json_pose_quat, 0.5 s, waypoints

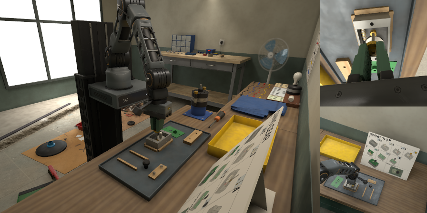R 497 -143 92, 1 0 -100, -98 -19 0, 12. Base. Camera 932 -618 432, -62 69 -37, 74 67 2
{"arm": {"position": [0.497, -0.143, 0.092], "rotation": [0.000, 0.772, -0.635, 0.004], "gripper": 0.012}, "base": [0.000, 0.000, 0.000]}

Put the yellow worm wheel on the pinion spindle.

{"arm": {"position": [0.497, -0.143, 0.080], "gripper": 0.008}}
